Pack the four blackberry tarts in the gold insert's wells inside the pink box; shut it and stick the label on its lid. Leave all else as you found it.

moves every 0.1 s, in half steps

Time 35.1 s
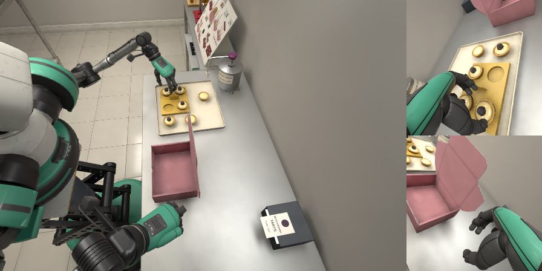C555 R476643283499600508578496563038t515520624i524573625m506574625r490540566l478539560e401616204 L458670441500600501420500560059t515489624i524414626m506416625r490460562l479461557e368659447

L515492401500528500500r500501503l500500502
L518500385500532500500t500502500r500500502l500500501
L518502381498534499500
L520500381498534499500
L518500385498532499500
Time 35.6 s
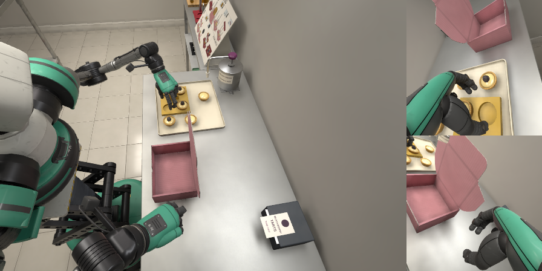C555 R476643283499600508578496563038t515520624i524573625m506574625r490540566l478539560e401616204 L462669414500600501439499579064t515493624i524413626m506414625r490460566l478461559e377659447

L515500406498526499500
L511502430498518499500
L506500463498510499500
hold
hold
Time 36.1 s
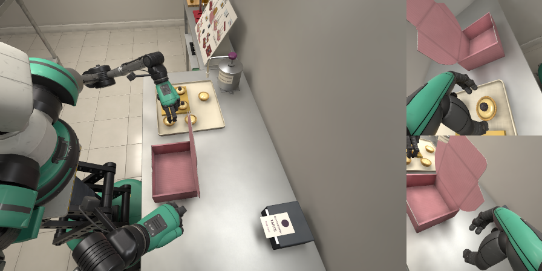C555 R476643283499600508578496563038t515520624i524573625m506574625r490540566l478539560e401616204 L464669399500600500451500587064t515493624i524413626m506414625r490460566l478461559e386660445

hold
hold
L501522503
L501546503
L499556502
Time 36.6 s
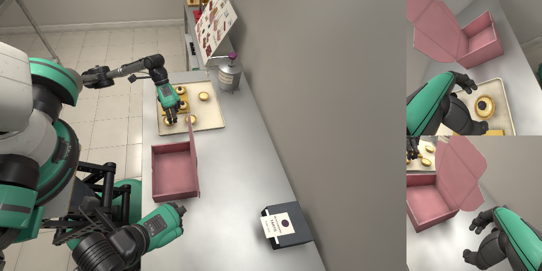C555 R476643283499600509578496563038t515520624i524573625m506574625r490540566l478539560e401616204 L465674399500600500451500587064t515493624i524413626m506414625r490460566l478461559e384661444

L499546502
L499526502
L500510500
Lt500497500i500502500m500503500
Lt500491500i500507500m500508500
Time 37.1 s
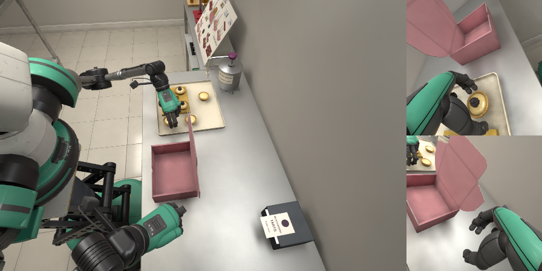C555 R476643283499600509578496563038t515520624i524573625m506574625r490540566l478539560e401616204 L464679400501600500450500587065t515493624i524413626m506414625r490460566l478461559e382663444

Lt500489500i500511500m500511500
Lt500495500i500500499m500501500l501500500
Lt500496500i500500499m500501500r500499498l501500498
Lt500495500i500501500m500502500r500500497
L500494500r500500497l500500497
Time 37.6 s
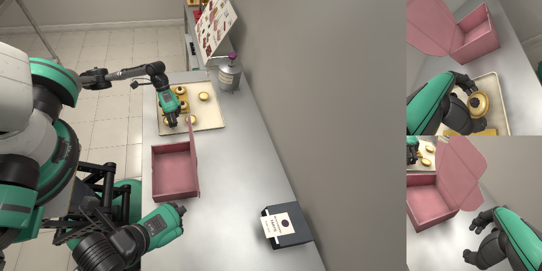C555 R476643283498600508578496563038t515520624i524573625m506574625r490540566l478539560e401616204 L465680400501600500451500587051t515486625i524419625m506420625r490460564l479461558e382663444

L500472500r500500497
L499448502t500495500r500499498l500499498
L498436510500506500500m500503499
L496440522500512500500r500499499
L494458541500520500500
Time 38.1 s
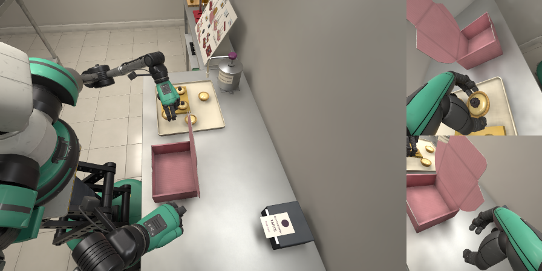C555 R476643283499600508578496563038t515520624i524573625m506574625r490540566l478539560e401616204 L464670401501600500453500588049t515485625i524420626m506421625r490459561l479460555e385659445

L492478556500526500500
L489494566502532501500
L488500567502534501500
L491510558500528500500e495474515
L493520543499522502500e491478514
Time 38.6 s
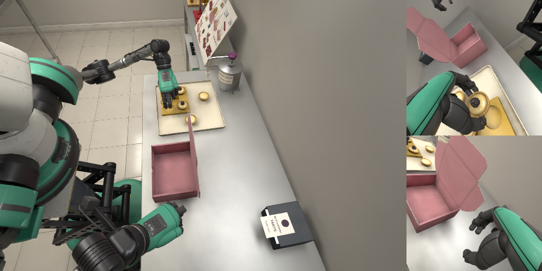C555 R476643283499600508578496563038t515520624i524573625m506574625r490540566l478539560e401616204 L462667416501600500477500597049t515484625i524420626m506422625r490459561l479460555e386655448

L496532527t500496499i500503500m500503500
L498534514502506501500
L498526504
hold
hold
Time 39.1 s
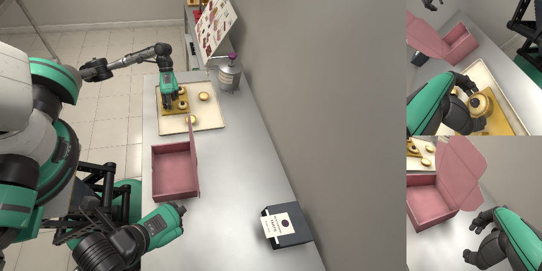C555 R476643283498600508578496563038t515520624i524573625m506574625r490540566l478539560e401616204 L461673420500600500483500599047t515484624i524421626m506422625r490459561l479460555e384654449

hold
hold
L504516500
L506530501
L504534500
L500526500
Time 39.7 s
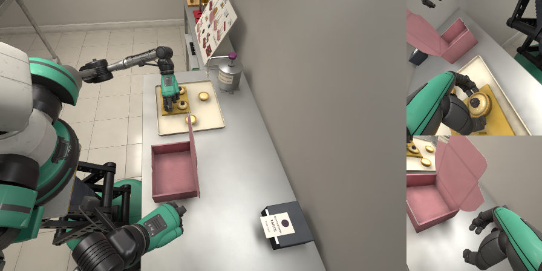C555 R476643283499600508578496563038t515520624i524573625m506574625r490540566l478539560e401616204 L462677420500600500483500599047t515484624i524422626m506422625r490459561l479460555e384655448

Lt500499500i500501500m500501500
L500506500t500501500i500499500m500499500
L500504500t500502500i500498500m500498500
Lt500502500i500497500m500497500
Lt500503500i500496500m500497500
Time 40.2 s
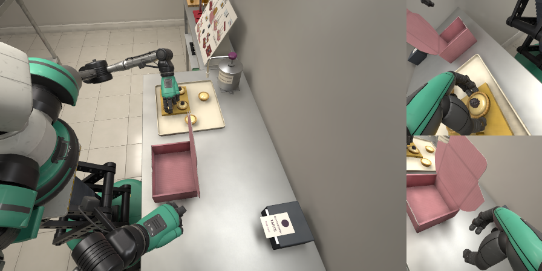C555 R476643283499600509578496563038t515520624i524573625m506574625r490540566l478539560e401616204 L462679420500600500483500599049t515486624i524422625m506421625r490459561l479460555e383656448

Lt500505500i500493500m500494500r500500501l500500501
Lt500506500i500492500m500494500r500500502l500501502
Lt501506500i500493500m500494500l500501503
Li500494500r500500502
Lt500501500m500497500r500500502l500500502
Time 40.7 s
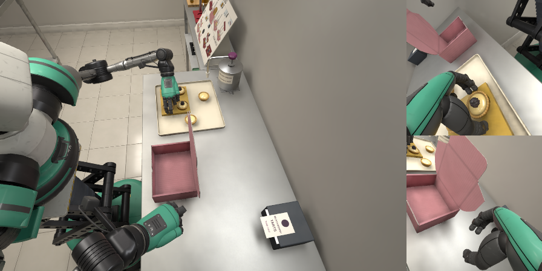C555 R476643283499600508578496563038t515520624i524573625m506574625r490540566l478539560e401616204 L462679420500600500483500599063t515493624i524414625m506415625r490459563l478461558e383656448

Lt500499500r500500502
Lt500497500i500499500r500501502l501500501
Lt500494500i500503500m500501500r500501500l501500500
L500498500i500504500m500502500r500500498l501500498
L500472500r500500497
L501446503499500497500t500496500i500503500m500502500r500500497l500500498
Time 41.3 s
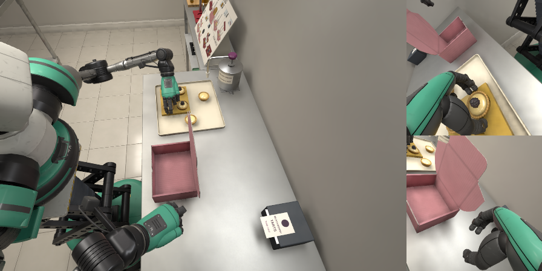C555 R476643283499600508578496563038t515520624i524573625m506574625r490540566l478539560e401616204 L462679420500600500483500599058t515489624i524415625m506416625r490459564l479461558e384655448

L505438513500500491500t500496500i500503500m500503500r500499498l500500498
L509454528499502484500l500499498
L516476547498502475500t500497500i500504500m500504501r500500504l500500503
L519492559497502468500t500493500i500509500m500508501l500501504
L517500554497502470500t500490500i500512500m500512500
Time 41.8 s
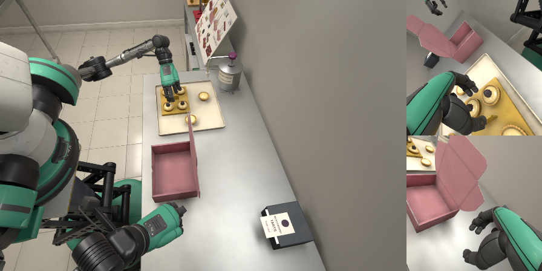C555 R476643283499600509578496563038t515520624i524573625m506574625r490540566l478539560e401616204 L465668427513599499484503599049t515484624i524420625m506420625r491459564l479460557e382653450

L512502541498502477500t500490500i500512500m500512500
L508500521t500499500i500501500m500501500
L503500508500500496500t500497499i500501499m500502499r500500498l500499498
Lt499498500i500503500m500503500r500500501l501500500
Lm500505500l500500501
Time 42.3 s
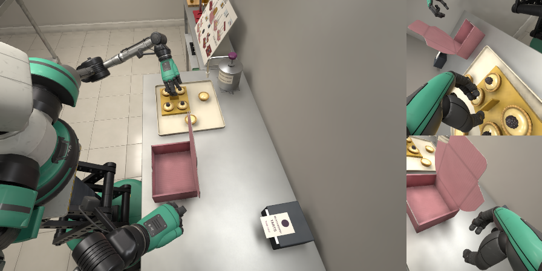C555 R476643283498600509578496563038t515520624i524573625m506574625r490540566l478539560e401616204 L468668434527596497486507599027t515474624i524431625m506432625r491459565l479461558e380654450

Lt500498500
Lt500496499m500502499r500500499l500500499
L500508500t501500500m500501500r499500500l501500500
L500524500t500496499i500503499m500502499r500500499l500500499
L501534498500498500500t501491498i499505499m500504499r500500497l500500498
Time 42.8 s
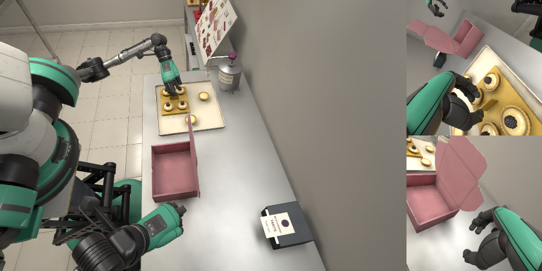C555 R476643283499600508578496563038t515520624i524573625m506574625r490540566l478539560e401616204 L468670434527596497486507599021t515471624i524435625m506436625r490459566l479461559e379655449

L501532498t500501500i500501500m500500501r500501500l500500501
L502524501t500504501i500498501m500498501r500500501l500500501
L499522502
L500516500
L500508500
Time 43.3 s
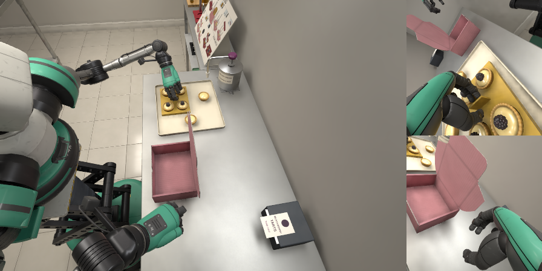C555 R476643283499600508578496563038t515520624i524573625m506574625r490540566l478539560e401616204 L468677434527596497485507599021t515471624i523435626m506435625r490460566l478461559e378657448

L500502500
hold
Lt500496501i500506500m500505500
hold
Lt500495500i500506500m500505500
Lt500494500i500506500m500505500
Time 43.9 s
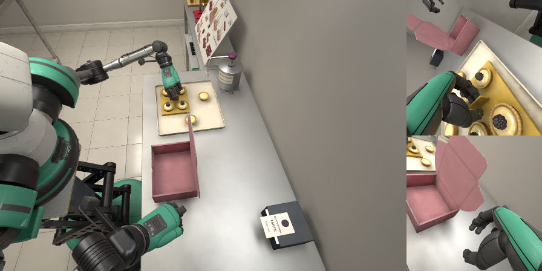C555 R476643283499600508578496563038t515520624i524573625m506574625r490540566l478539560e401616204 L468677434527596498485507599013t515468625i524441626m506440625r490460566l478461559e378657448

Lt500494500i500506500m500505500
Lt500495500i500507500m500505500
Lt500494500i500502499m500505500
Lt499494500m500505500
Lt500493498i499506498m500502499
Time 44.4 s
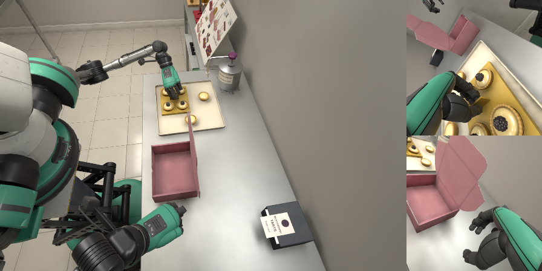C555 R476643283499600509578496563038t515520624i524573625m506574625r490540566l478539560e401616204 L468677433527596498485507599001t515462626i524445626m507446626r490460566l478461559e378657448

Lt501488494i498510497m499505496r500500497l501500498
L500488500t502483492i497513496m499508494
L500466500i497511496r500500497l501499497
L504444497t502481493m500507497r500500497
L510434493l501500498
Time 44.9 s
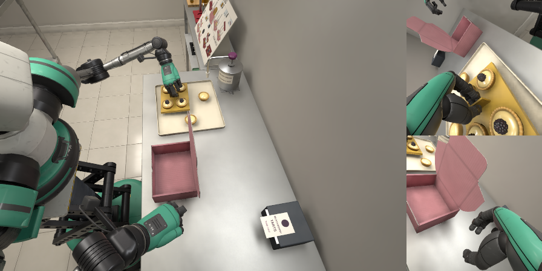C555 R476643283498600508578496563038t515520624i524573625m506574625r490540566l478539560e401616204 L468673434527596497485507599000t515461624i524448626m506447624r490460562l479460557e379655449

L526436481m499507497r500500497l500500498
L551440466500502500500
L573446452r500500497l500500498
L585450445
L580456447t503482493r499499498l500499498
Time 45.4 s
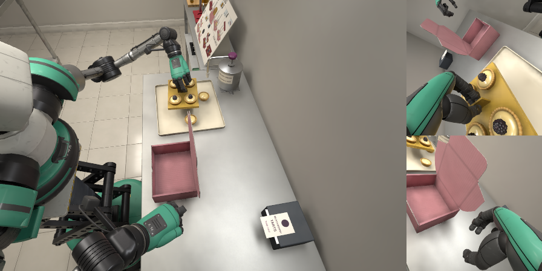C555 R476643283499600508578496563038t515520624i524573625m506574625r490540566l478539560e401616204 L479659426527596497486507599000t515461624i524448626m506446625r491460559l479460554e397651446

L562464458501502498500
L538476476
L516488490r500499499l500499499
hold
hold
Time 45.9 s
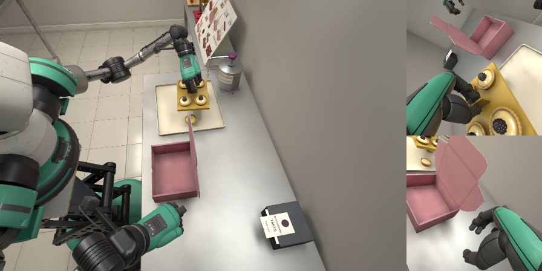C555 R476643283499600508578496563038t515520624i524573625m506574625r490540566l478539560e401616204 L491653419527596497487506599000t515461624i524448626m506446625r490458557l478459552e407648442

Lr500499499
B499500500
B491498500
B477495501
B461491501
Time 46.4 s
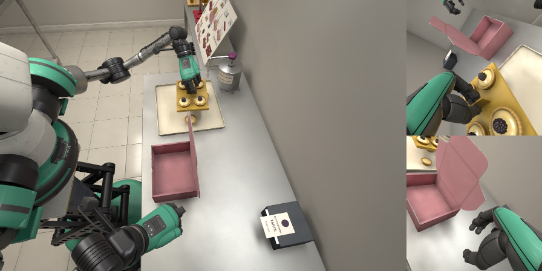C555 R475644283498600508578496563038t515520624i524573625m506574625r490540566l478539560e398616203 L490654419527596497487507599000t515461624i524448626m506446625r490458556l478458551e404649441

B449489501
B443488501
B444488501
B453490501
B467493501
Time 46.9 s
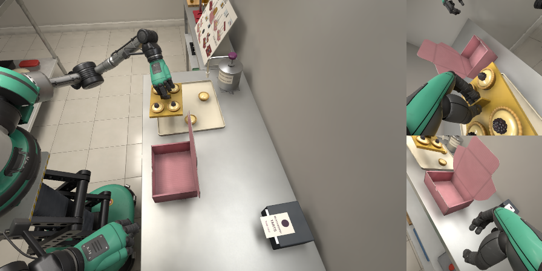C555 R449643273499600509577495563038t515520624i524573625m506574625r490540566l478539560e374616193 L463652409528596497486506599000t515461624i524448626m506446625r490458556l478458551e378649431

B484497501
hold
hold
hold
hold
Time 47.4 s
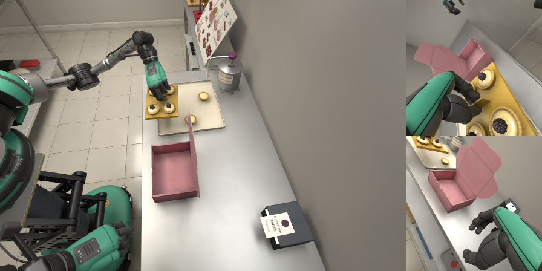C555 R445644272498600508577496563038t515520624i524573625m506574625r490540566l478539560e370616192 L459654408527596497486507599000t515461624i524448626m506446625r490458556l478458551e375649430

hold
hold
Lt504481493m499508496r500499500
hold
hold
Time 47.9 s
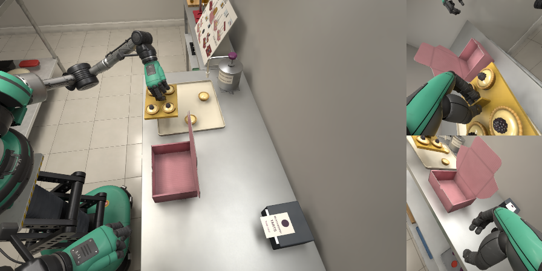C555 R444643271498600508577496563038t515520624i524573625m506574625r490540566l478539560e370616192 L458653407527596497486507599000t515461624i524448626m505446625r490457556l478458551e374649430

hold
R518484508505502494500 L504498469
R543470520513506486500 L508502435
R568456529518510480500 L516504404
R577450534523512475500 L519504389
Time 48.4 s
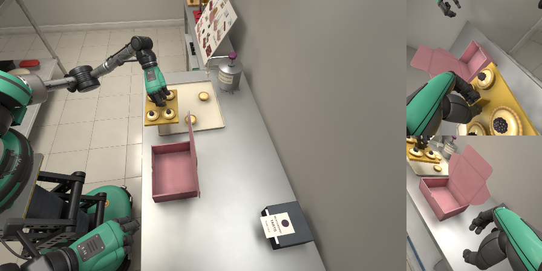C555 R452638275506599515579486560038t515520624i524573625m506574625r490540566l478539560e375618193 L460654397527596498486506599000t515461625i524448626m505447625r490457556l478458551e377650428

R582444538523512473500 L520502381
R582444538523512473500 L518504381
R582444538522512473500 L517504382
R582446538522512471500 L517504382
R580448537524512472500 L517504382
